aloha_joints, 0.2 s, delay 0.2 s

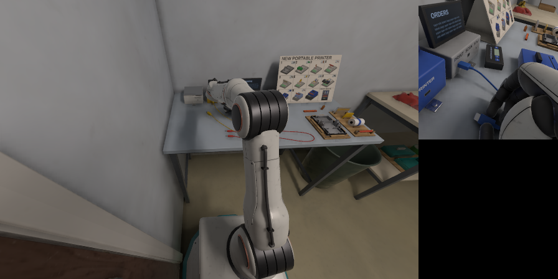R joints -8 30 86 -70 66 112, 783 -48 4, 41 -2 -91, 7 -100 5, 2, tips 24 50 155, 25 85 158, 9 61 106, -14 57 94, -30 56 84. Torso joints 346. Base. Camera 21 152 562, 68 -4 -73, -5 -100 0
[-0.147, 0.518, 1.508, -1.228, 1.153, 1.946, 0.02, 0.024, 0.050, 0.155, 0.025, 0.085, 0.158, 0.009, 0.061, 0.106, -0.014, 0.057, 0.094, -0.030, 0.056, 0.084, 0.346, 0.000, 0.000, 0.000]

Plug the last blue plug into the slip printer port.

[-0.167, 0.530, 1.517, -1.310, 1.180, 1.988, 0.01, 0.025, 0.050, 0.154, 0.025, 0.083, 0.156, 0.009, 0.061, 0.106, -0.014, 0.057, 0.094, -0.030, 0.056, 0.084, 0.346, 0.000, 0.000, 0.000]
